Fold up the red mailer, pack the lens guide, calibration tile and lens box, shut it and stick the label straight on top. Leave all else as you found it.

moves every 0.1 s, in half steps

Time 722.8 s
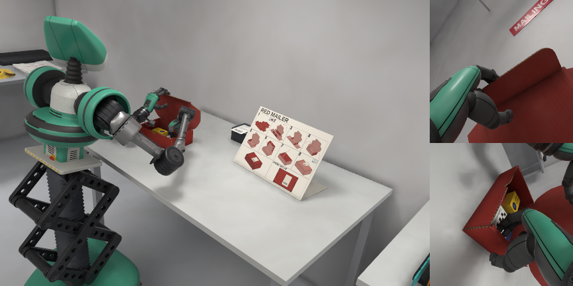C525 R465700692524593529423500563041t515519624i524574625m507575625r490539565l479539559e462676586 L446660723563515577491599488044t515480624i524421625m507422625r490461564l479461558e332672713

Rr500501501 L495528496496498505500r500499501l500500501
R499496502r500501501 L484512484i500511500m500507500r499499501
R499486502 L477506474i499514499m499511499r499499502
R502472501 L471502475496502505500i499516498m499512498e479498505
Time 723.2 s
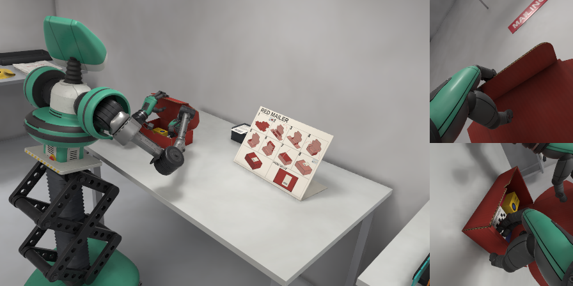C525 R465699692524593529423500563041t515519624i524574625m507575625r490540566l479539559e463676587 L443663720562516577491599487048t515481624i525418626m507418627r490461565l479461559e331674712

R502458501 L467498481493504507500i498516498m499513498
R500450500 L460496498483506510500i498516498m499513498r500498502
R500448500497502500500 L451494517473512513500i498515497m499512497
R510452497495508504500 L447492529469516515500i498514498m499511497r500498503
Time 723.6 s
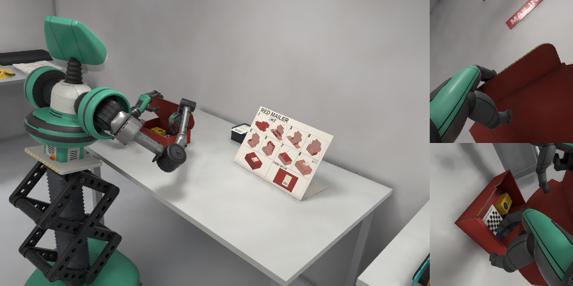C525 R465689692524593529423500564041t515519624i524574625m507575625r490540566l479539559e465673589 L435661719565528571484596477042t515481624i524424626m506423626r490461565l479461559e321672715

R520454492493518510500 L447492533468516517500i498513498m499511497r500498503
R529458487491526513500 L448492531467516518500e414442520
R537460482488530516500 L446492530466518517500i499512498m500511497e412432516
R538460481489532519500 L446492530466518517500r499497503e410428509
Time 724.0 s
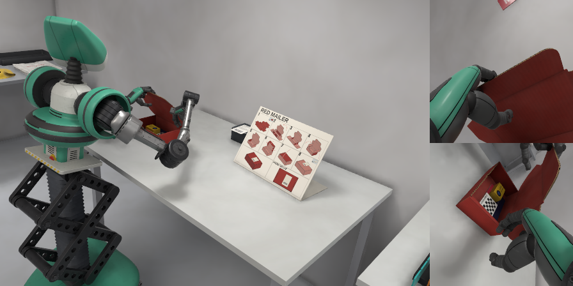C525 R470680689520596519435498576041t515519624i524574625m507575625r490540566l479539559e467669590 L425660725568549555470586459039t515480624i523427626m506425626r490460566l479461559e304661719

R537460482489532519500 L446492530466518517500m500510497e412426499
R540460482488534516500m499500500 L453492535466516517500e421424493
R538462481486534517500 L460494542464514516500i499508498
R538462481487532518500 L468498551462514512500i499505498r500499502
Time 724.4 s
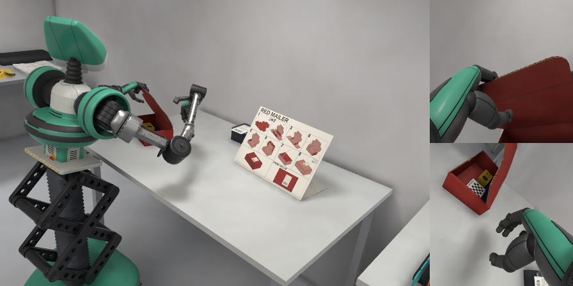C525 R478672684510599508455498589041t515519624i524574625m506574625r490540566l479539559e470665590 L415659731566567533456571444036t515480624i523432625m507427625r490459567l479461559e288646718

R537462482489532519500 L477500560460512511500i499503499
R535466488492532519500 L481498565460510511500i499500500m499507498
R534472497493532520500 L482498566460510511500i500497500m499506498
R530478502496530519500 L482498566461508509500i501493501m499505498
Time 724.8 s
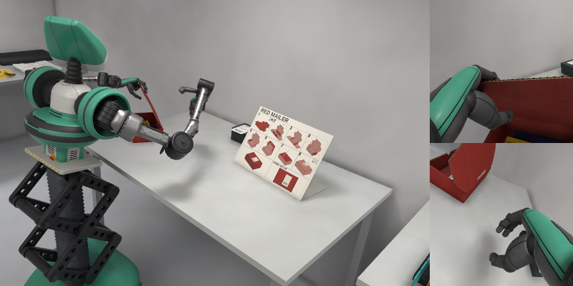C525 R484666681498600501475499597041t515519624i524574625m506575625r490540566l479539559e472661591 L412659741563577511448552433034t515480624i522434624m506429624r490459568l479461559e283638717

R527480507499530522500 L481498568461508509500i501493501m499504499
R526482511501532523500 L488500565461508509500i501495501m499503499r500501500
R528482513501532523500 L500500559461508509500m499502500
R527484510499530522500 L515502550463506510500m500501500
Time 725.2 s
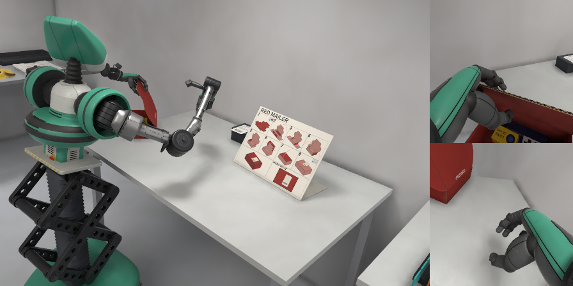C525 R490661683480598503501497600041t515519624i524574625m506575625r490540566l479539559e472659594 L409659754557580482440526424038t515480624i524426625m506430624r490460567l479461559e286636719

R527484510499530522500 L537500541463504510500m500500501r500500499
R526484509501532523500 L543500529466502510500
R527484510501532523500 L538506520473502507500m500499501
R524486515502530521500 L525508513482502504500
